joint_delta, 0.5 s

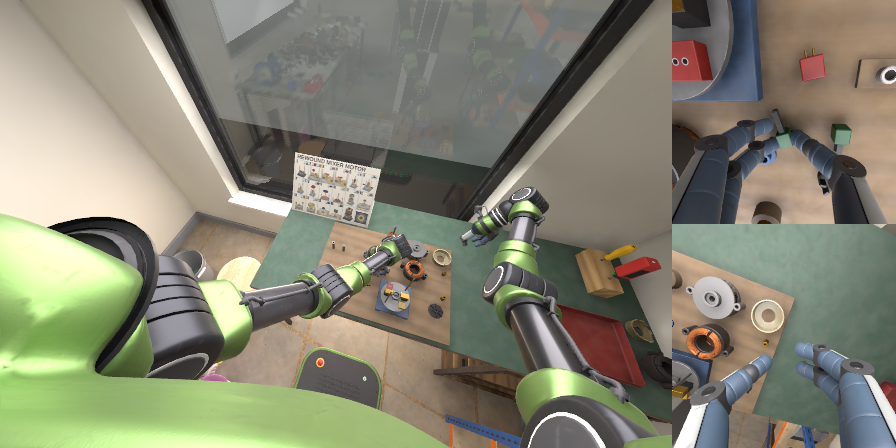R joints 17 46 44 31 -115 54, 669 -349 211, 1 -2 -100, 43 -90 2, 25, tips 0 -21 146, 12 20 147, -12 20 147. L joints -34 31 42 -29 -89 -58, 538 -36 35, -1 -12 -99, 11 99 -12, 14, tips 0 16 147, 12 -20 147, -12 -11 149. Torso joints 816. Base. Camera 105 19 960, 54 17 -82, 29 -96 0

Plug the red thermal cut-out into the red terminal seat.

R500501499500500500501t500500500i500500500m500500500 L500505486500508505486t500496499i500500500m500509497 B500500500
